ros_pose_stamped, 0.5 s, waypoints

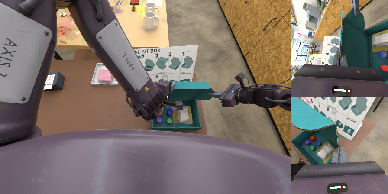R 418 -325 204, 44 47 -77, 74 -68 0, 3. L 412 -112 280, 72 -54 -42, -52 -3 -85, 3. Base. Camera 116 -1 740, 45 2 -89, 5 -100 0
right_pose: {position: {x: 0.4184, y: -0.3248, z: 0.2044}, orientation: {x: -0.860, y: -0.379, z: -0.314, w: 0.136}}
right_gripper: {position: 0.0025}
left_pose: {position: {x: 0.4119, y: -0.1119, z: 0.2797}, orientation: {x: -0.499, y: 0.680, z: -0.514, w: 0.155}}
left_gripper: {position: 0.0026}
base: {forward: 0.0000, left: 0.0000, turn_left: 0.000}

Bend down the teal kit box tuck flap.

right_pose: {position: {x: 0.4083, y: -0.3097, z: 0.2048}, orientation: {x: -0.915, y: -0.212, z: -0.334, w: 0.080}}
right_gripper: {position: 0.0002}
left_pose: {position: {x: 0.4156, y: -0.1107, z: 0.2840}, orientation: {x: -0.540, y: 0.687, z: -0.475, w: 0.102}}
left_gripper: {position: 0.0000}
base: {forward: 0.0000, left: -0.0001, turn_left: 0.000}
